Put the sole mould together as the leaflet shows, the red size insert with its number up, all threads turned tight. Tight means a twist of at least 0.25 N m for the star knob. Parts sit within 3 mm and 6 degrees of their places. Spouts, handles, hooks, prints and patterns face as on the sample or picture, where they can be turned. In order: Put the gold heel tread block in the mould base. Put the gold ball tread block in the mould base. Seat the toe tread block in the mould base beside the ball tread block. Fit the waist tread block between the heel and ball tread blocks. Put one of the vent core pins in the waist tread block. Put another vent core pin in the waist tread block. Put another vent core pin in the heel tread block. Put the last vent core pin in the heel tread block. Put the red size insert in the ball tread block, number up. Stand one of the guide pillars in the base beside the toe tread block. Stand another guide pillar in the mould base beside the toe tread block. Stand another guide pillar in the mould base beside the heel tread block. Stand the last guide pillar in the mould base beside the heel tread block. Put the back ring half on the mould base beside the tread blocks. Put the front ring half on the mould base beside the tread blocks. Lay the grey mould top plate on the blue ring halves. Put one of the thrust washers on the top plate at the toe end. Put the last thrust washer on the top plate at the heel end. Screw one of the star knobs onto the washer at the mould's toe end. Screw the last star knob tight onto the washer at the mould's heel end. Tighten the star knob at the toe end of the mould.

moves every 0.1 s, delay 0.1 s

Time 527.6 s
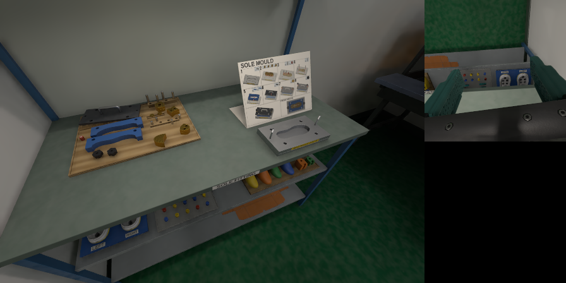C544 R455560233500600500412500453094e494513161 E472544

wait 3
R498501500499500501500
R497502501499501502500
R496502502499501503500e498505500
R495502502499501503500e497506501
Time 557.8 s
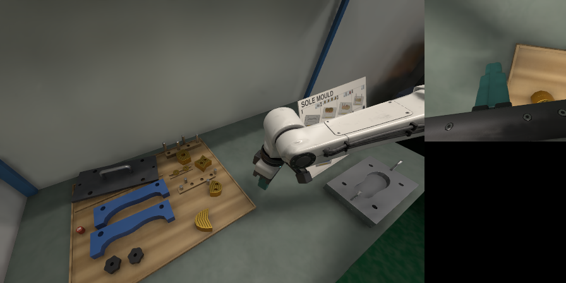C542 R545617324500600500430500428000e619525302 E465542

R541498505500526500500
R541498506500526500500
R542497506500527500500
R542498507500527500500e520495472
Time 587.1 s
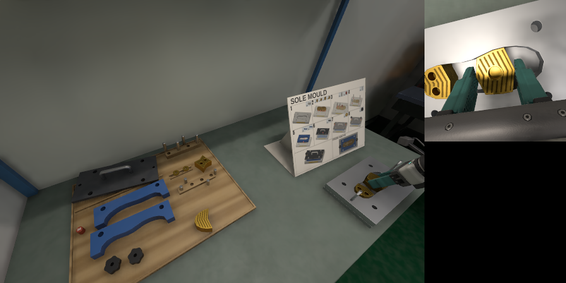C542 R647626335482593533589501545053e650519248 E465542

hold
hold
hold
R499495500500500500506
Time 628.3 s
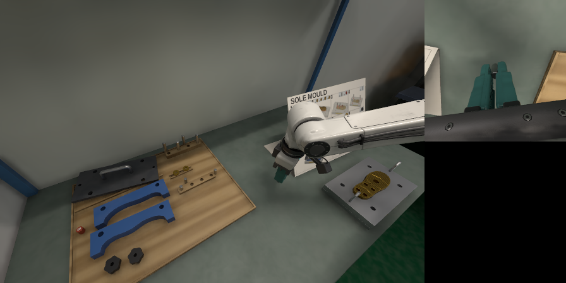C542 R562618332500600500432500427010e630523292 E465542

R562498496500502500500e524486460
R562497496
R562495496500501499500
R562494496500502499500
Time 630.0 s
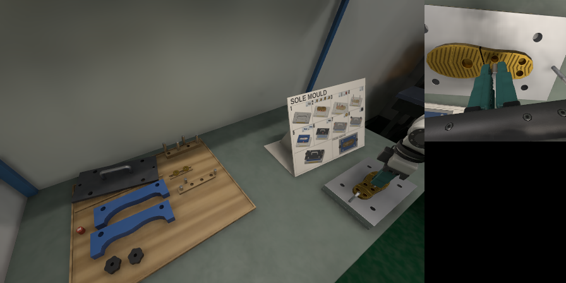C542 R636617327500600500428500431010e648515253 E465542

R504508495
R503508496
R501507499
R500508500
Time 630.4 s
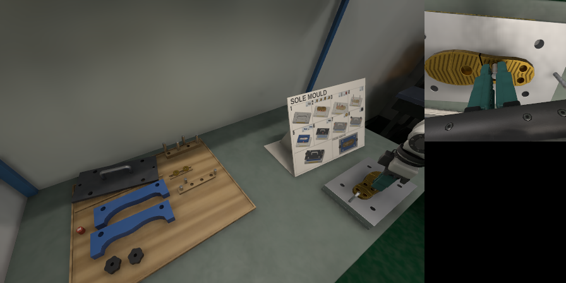C542 R637620326500600500428500431010e648517252 E465542

R499511500
R499513500
R499515499
R500517499500500501500
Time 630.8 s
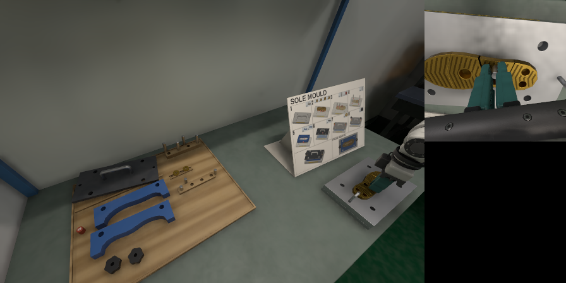C542 R637623326501600500428501431010e649520253 E465542

R500517499
hold
R499518499
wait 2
R499509499e500504502
R499502499500500500511e499497502
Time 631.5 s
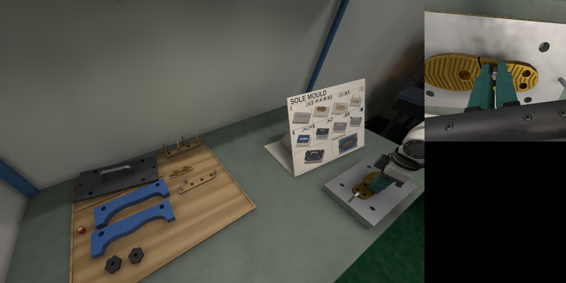C542 R637624326500600500428500431010e649521253 E465542

R499501499
hold
hold
hold
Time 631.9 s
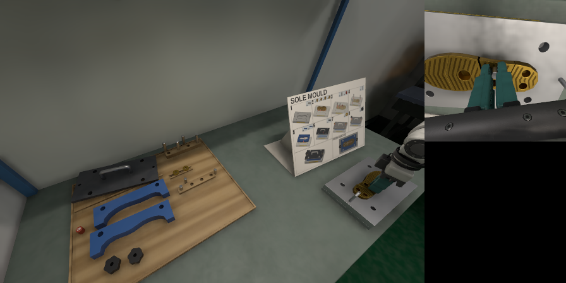C542 R637623326500600500428501431010e649519253 E465542

hold
R500498500500500500506
R500492500
R498485500
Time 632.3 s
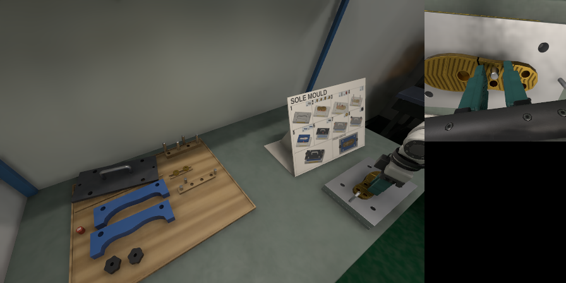C542 R637624326500600500428500431027e649519253 E465542

R489482502
R477483504500501500500
R461489507500502500500
R449494509499502500500e493494522
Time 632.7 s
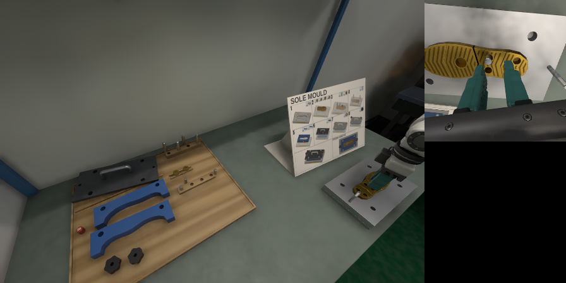C542 R632617327500600500428501431027e648515253 E465542

R443498510499502500500e491498529
R441500510500502500500e490502531
R440500510500502501500e488505533
R441499510500502501500
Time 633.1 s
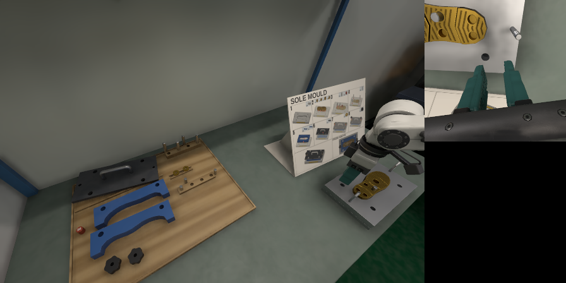C542 R609616331501600500425500434027e644514265 E465542

R441498510
R441497510500501500500
R441497510500502500500e476504539
R441497510
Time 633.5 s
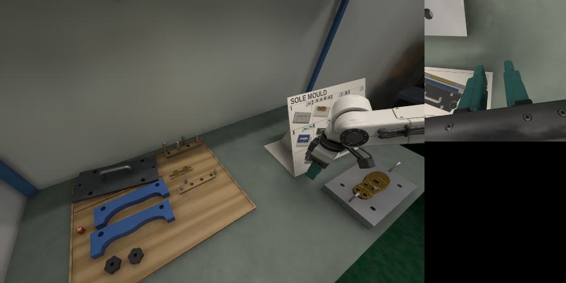C542 R583615335500600500424500435027e637517280 E465542

R441497510500502500500
R441497510
R441499510500502501500
R441500510e461507535
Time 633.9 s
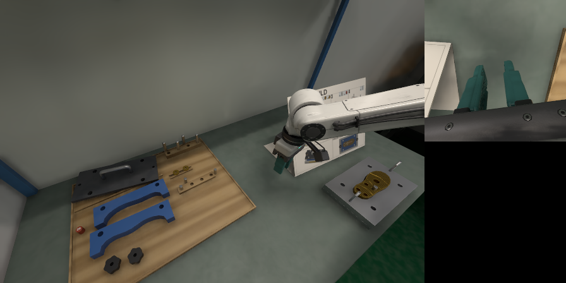C542 R554613340501600499422500438027e620521301 E465542

R441502510501502500500
R441504510501502500500
R442507510500502500500
R443508510e451512525
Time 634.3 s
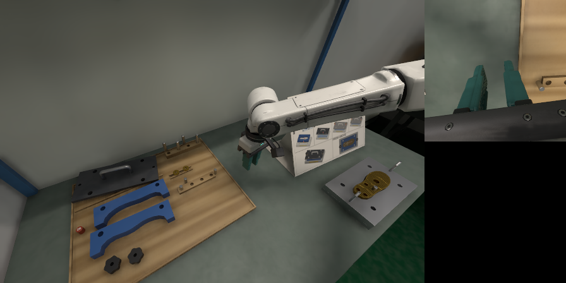C542 R529615344500600500420500440027e600526315 E465542

R450507508500501501500
R459507507501501501500
R471505505501501500500
R482503503500501500500
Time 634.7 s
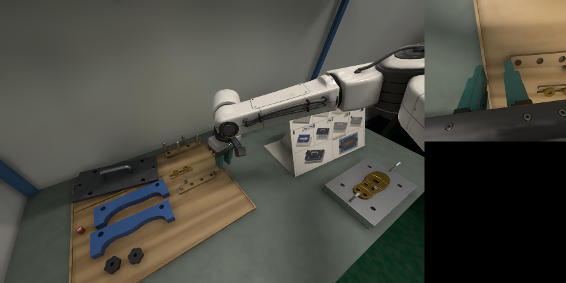C542 R510618347500600500419500441027e587530321 E465542

R492501502
hold
hold
hold
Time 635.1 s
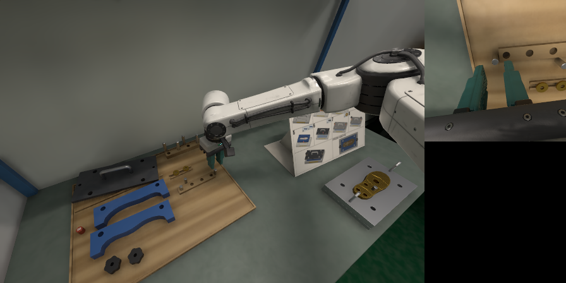C542 R505619348500600500418500442027e582531322 E465542

R501507500
R501515500
R500518499
R500516499e496508501
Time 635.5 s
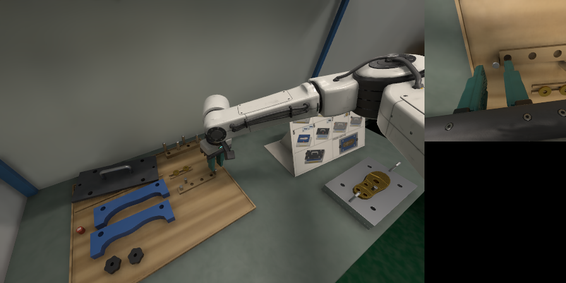C542 R505623348500600500418500442027e582534322 E465542

R500514500e498505500
R500512500500500500473
hold
hold
